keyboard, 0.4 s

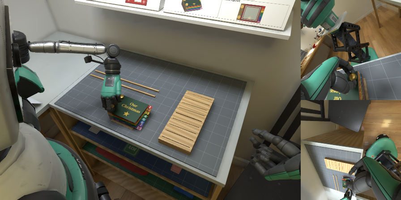R 239 430 279, -43 13 90, 9 99 -10, 6, tips 15 32 124, 15 63 126, 7 44 74, -10 40 66, -21 39 60. L -195 595 563, 1 100 -1, 14 1 99, 16, tips 15 -32 124, 24 -62 125, 6 -62 125, -10 -42 57, -22 -42 51. Base. Camera 667, -4 71 70, 100 6 0

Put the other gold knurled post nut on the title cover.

L> d1 s1 e44 x15 thumb -1 4 1 index 0 -2 0 middle 0 -2 1 ring 0 0 1 little 1 0 1
